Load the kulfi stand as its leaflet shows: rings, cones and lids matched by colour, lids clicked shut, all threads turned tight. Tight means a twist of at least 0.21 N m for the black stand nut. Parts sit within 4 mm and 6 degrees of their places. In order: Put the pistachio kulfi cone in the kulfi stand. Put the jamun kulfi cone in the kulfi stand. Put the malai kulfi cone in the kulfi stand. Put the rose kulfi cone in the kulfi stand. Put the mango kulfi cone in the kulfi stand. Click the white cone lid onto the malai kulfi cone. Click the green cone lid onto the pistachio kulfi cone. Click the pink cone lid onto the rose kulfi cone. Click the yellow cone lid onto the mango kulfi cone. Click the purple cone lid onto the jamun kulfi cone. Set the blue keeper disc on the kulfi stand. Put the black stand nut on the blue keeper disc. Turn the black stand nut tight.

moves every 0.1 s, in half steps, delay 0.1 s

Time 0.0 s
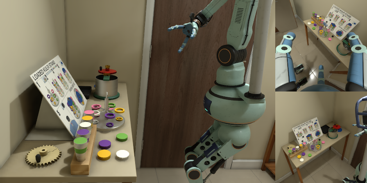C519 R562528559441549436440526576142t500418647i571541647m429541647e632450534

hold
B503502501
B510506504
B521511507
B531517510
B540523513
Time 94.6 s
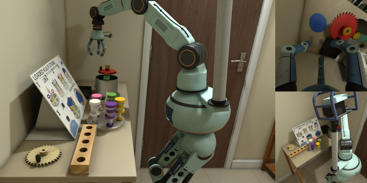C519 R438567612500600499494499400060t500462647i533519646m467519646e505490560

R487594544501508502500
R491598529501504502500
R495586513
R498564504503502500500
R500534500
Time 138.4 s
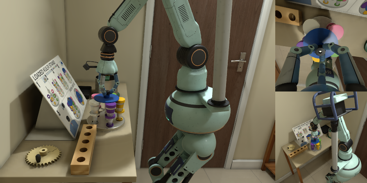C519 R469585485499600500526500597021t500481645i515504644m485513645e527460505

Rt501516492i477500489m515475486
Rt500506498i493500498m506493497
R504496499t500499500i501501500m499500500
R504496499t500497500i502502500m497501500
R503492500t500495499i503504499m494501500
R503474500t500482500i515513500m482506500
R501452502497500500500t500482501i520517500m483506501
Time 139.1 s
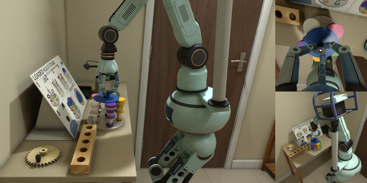C519 R470583485500600500527500596030t500476645i520506645m482515646e529459506

R501440504487500499500t500487501i515513501m487504501
R500438507476500500500i506506501
R499450508471500501500i500501501
R500466510467500502500m499500500
R500474510467500502500m499500500
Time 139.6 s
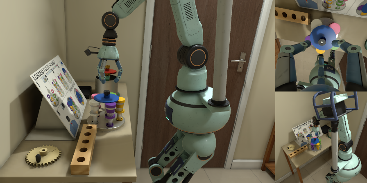C519 R470569486499598482527518595064t500460647i535520646m466520647e539454512

R500474510467500502500
R500474510464500501500
R500476510464500501500
R498476511467500502500
R500476510467500502500
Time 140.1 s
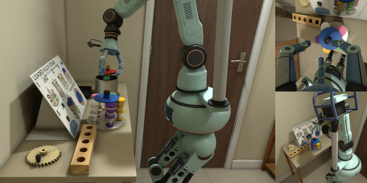C519 R470561487497587451526548584064t500460647i535520647m466520647e540453516

R500476510465500503500
R500476510465500503500
R499478508466500500500
R500478507466498500500
R500482507472498502500
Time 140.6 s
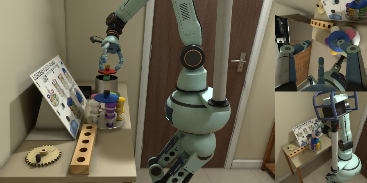C519 R470555489496570428525570567064t500460647i535520647m466520647e537455520

R499488506481500501500
R501494502490500500500
R500498500
hold
hold
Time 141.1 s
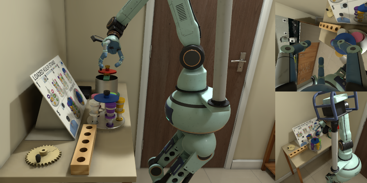C519 R470551490496558418524580555064t500460647i535520647m466520647e534456522

hold
hold
hold
hold
hold
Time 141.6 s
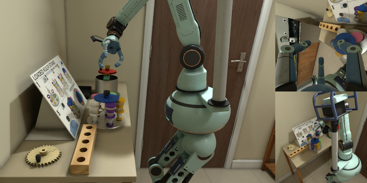C519 R470551490496558418524580555064t500460647i535520647m466520647e534456522

hold
hold
hold
hold
hold
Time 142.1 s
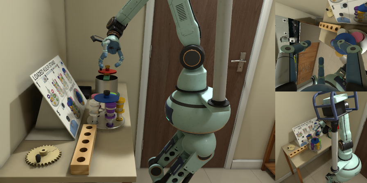C519 R470551490496558418524580555064t500460647i535520647m466520647e534456522

done
